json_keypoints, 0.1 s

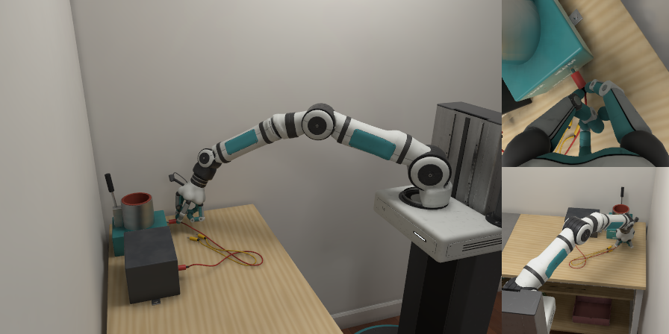R 778 -386 48, 49 0 -87, -87 1 -49, 39, tips 0 28 100, 10 -2 147, 16 22 108, -16 21 108, -10 -2 146. Base. Camera 906 969 773, -26 -89 -37, -96 28 -1
{"arm": {"points": [719.3, -385.4, 152.8, 803.3, -386.1, 62.3, 752.2, -385.8, 33.8], "thumb": [0.0, 28.3, 100.1], "index": [10.2, -1.8, 146.6], "middle": [16.1, 21.6, 108.4], "ring": [-16.0, 21.4, 108.3], "little": [-9.7, -2.0, 146.4]}, "base": [0.0, 0.0, 0.000]}

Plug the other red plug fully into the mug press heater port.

{"arm": {"points": [721.1, -385.3, 151.7, 808.0, -385.7, 64.0, 758.0, -385.3, 33.8], "thumb": [0.0, 27.9, 99.5], "index": [2.5, -0.4, 142.4], "middle": [16.0, 21.9, 108.8], "ring": [-16.0, 21.6, 108.8], "little": [-2.5, -1.2, 142.3]}, "base": [-0.1, 0.0, 0.000]}
